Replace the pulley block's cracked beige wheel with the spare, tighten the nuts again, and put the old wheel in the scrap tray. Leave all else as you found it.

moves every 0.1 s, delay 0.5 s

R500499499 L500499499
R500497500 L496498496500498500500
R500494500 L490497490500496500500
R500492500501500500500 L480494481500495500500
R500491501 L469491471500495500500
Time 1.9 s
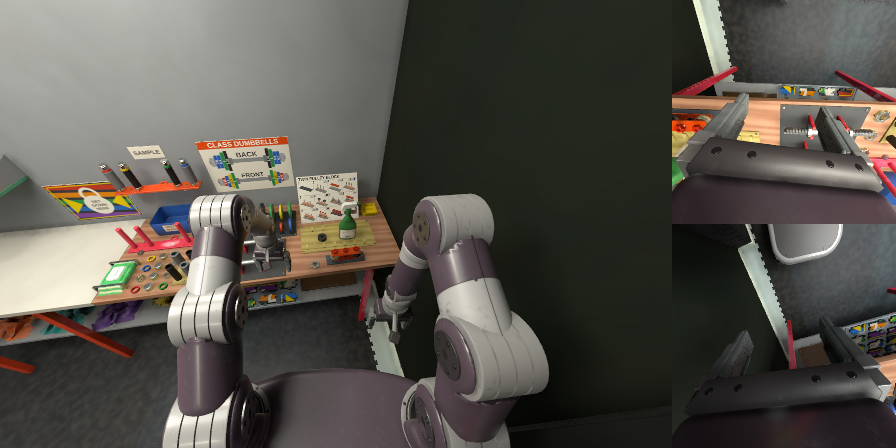C545 R542684320500600499400500500094e543559307 L444683371500600500400500499094e448573324

R500491501 L463489464500494500500
R500491500 L463489461500494500500
R500491501 L465489458500494501500
R500492501 L467489456499494501500
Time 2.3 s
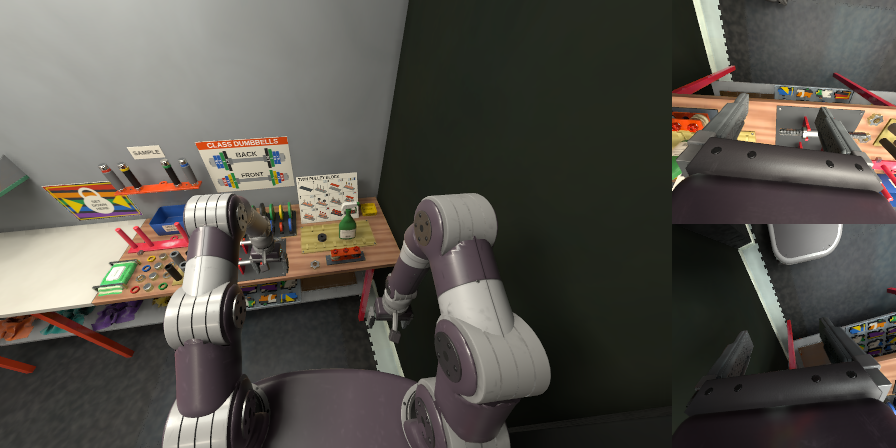C545 R542683320500600500400500500094e543558306 L441682369500600500400500495094e446571323

R501492501 L470489454499495500500
R501491501 L472488453499495500500
R500491501 L475488451499494501500
R500491501 L478488450499494501500
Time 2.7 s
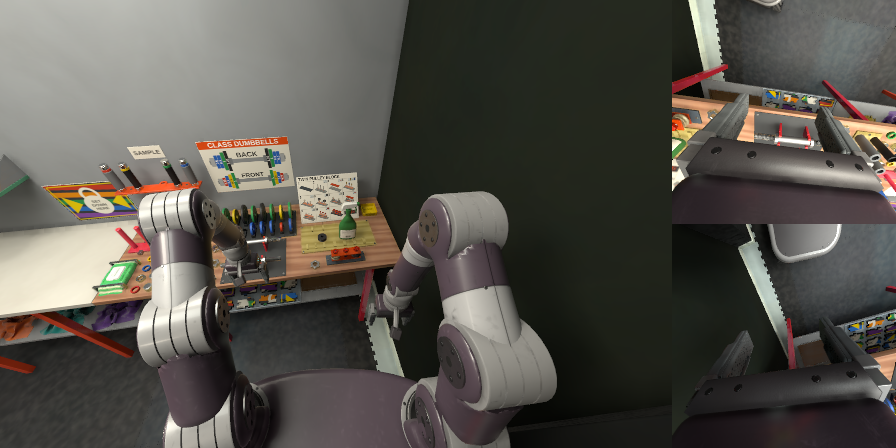C545 R542679321500600500400500500094e543555303 L425678353501600501401501487094e437563315

R501491501 L482488449499494500500
R501492501 L485489448499494500500
R500492501 L487489446499495501500
R500492501 L489488446499495501500
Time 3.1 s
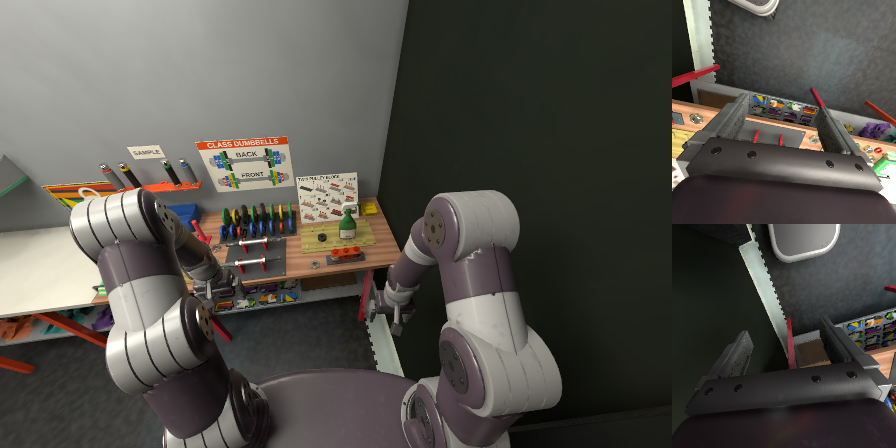C545 R542675322500600500400500500094e544553300 L411673334501600501402501478094e429556303

R501494500 L493488448499494500500
L497490451499494500500
L499492461498494500500
L499495474498494500500
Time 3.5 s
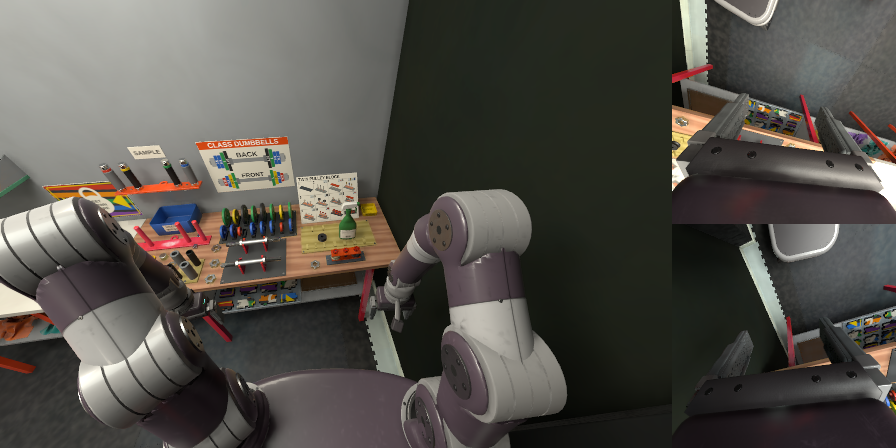C545 R542672323500600500400500500094e544550298 L403668311501600501405501469094e426549289

L499497487
L500498495499499500500
hold
hold
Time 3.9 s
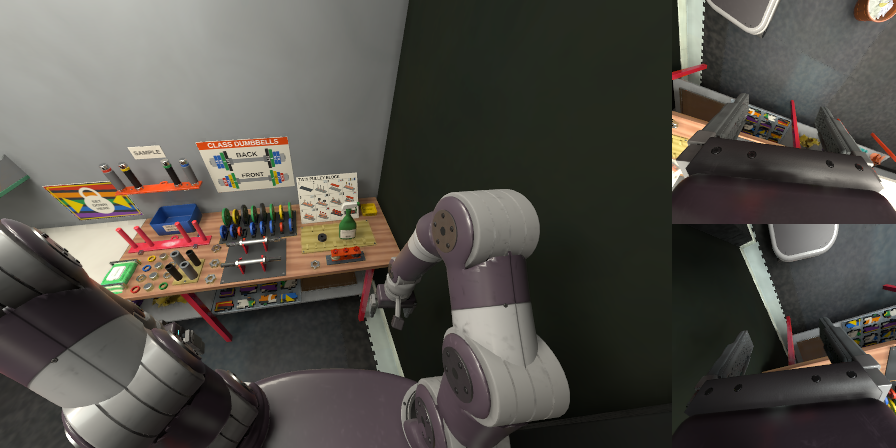C545 R542670323500600500400500500094e544549296 L400663290500600502408501461094e427544275

hold
hold
L501499499
R501499499
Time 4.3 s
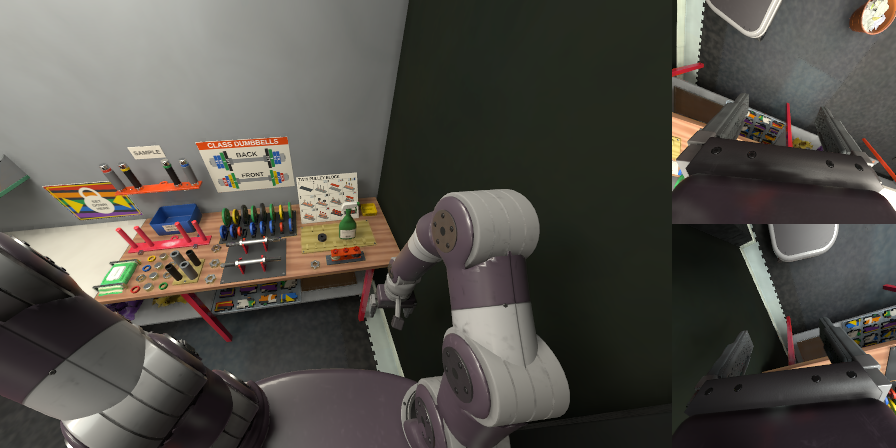C545 R542670323500600500400500500094e544549296 L400662285501600500410501457094e428542270

L501499499
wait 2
B501500500
B507501502
B517502505
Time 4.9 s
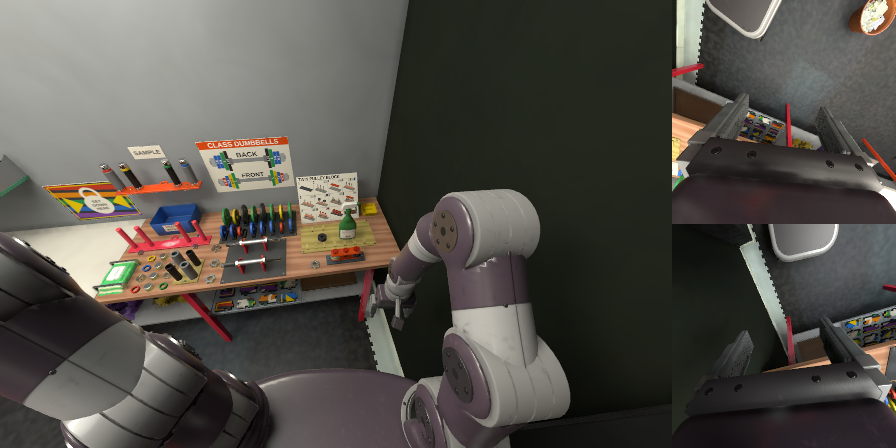C545 R542670323500600500400500500094e544549296 L400662285500600500410500457094e428542270

B528503508
R500501505 B539504511
B548506513
B554507515
B559507517
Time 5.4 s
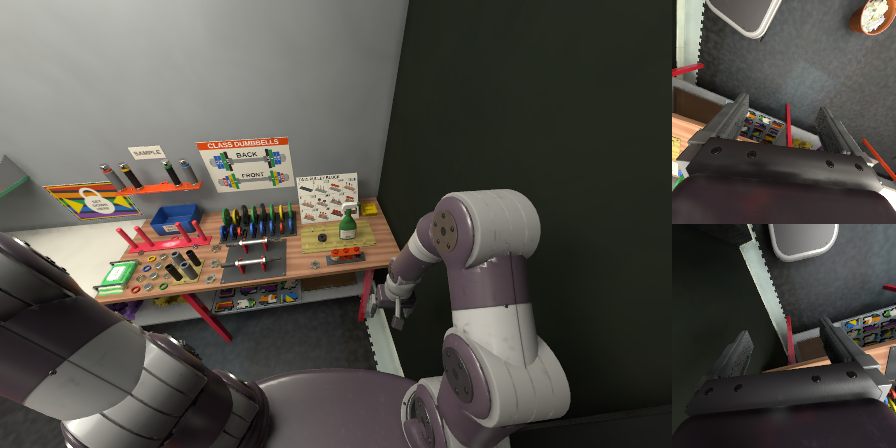C544 R542670324500600500400500500094e544549297 L400662285500600500410501457094e428542272

B562507518
B564508518
B563508517
B560507516
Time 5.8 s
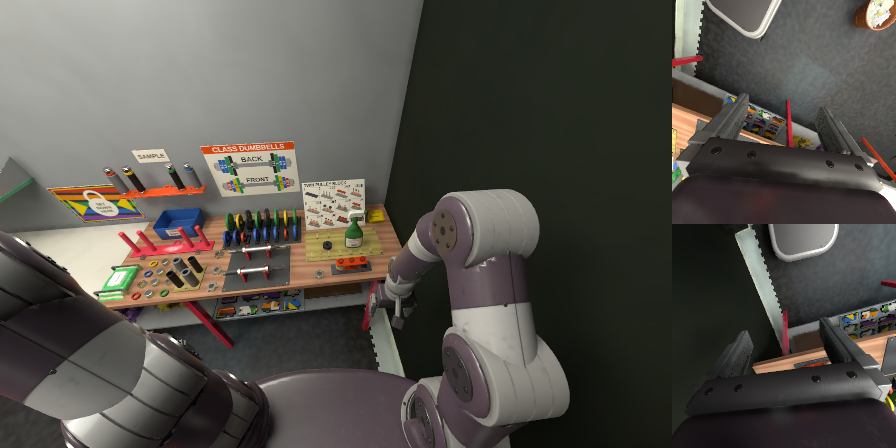C545 R542670324500600500400500500094e544549297 L400662285500600500410500457094e428542271

B555506515
B547506514
B539505511
B529503508
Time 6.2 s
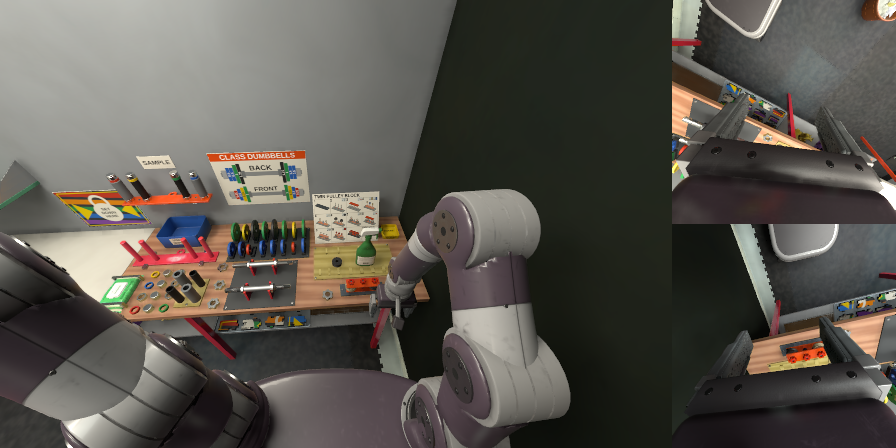C545 R542670323500600500400500500094e544549296 L400662285500600500410500457094e428542270

B518502505
hold
hold
hold
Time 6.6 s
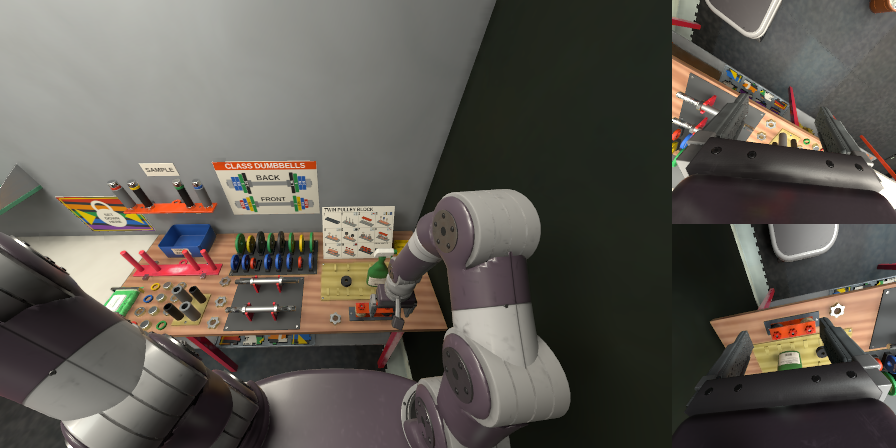C545 R542670322500600500400500500094e544549294 L400662284501600500410500457094e428542269

hold
hold
hold
hold
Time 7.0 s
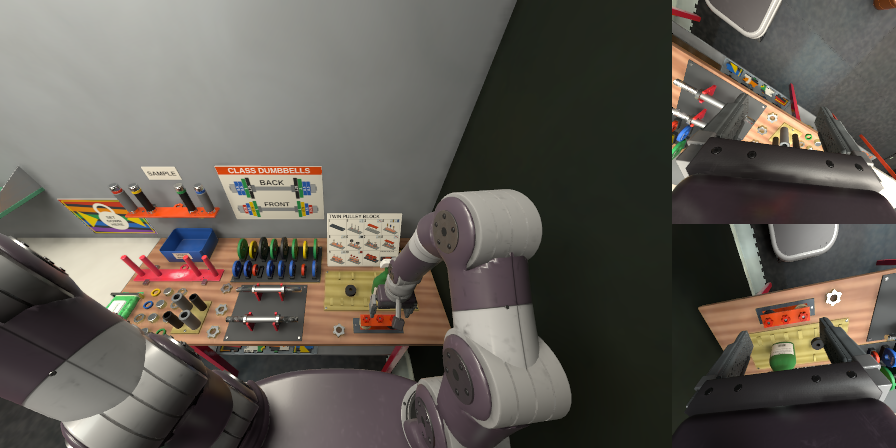C545 R542670322500600500400500500094e544549294 L400662284501600500410500457094e429542268

hold
hold
R501501499 L501501499
R501506500e500507500 L501506500e500507500
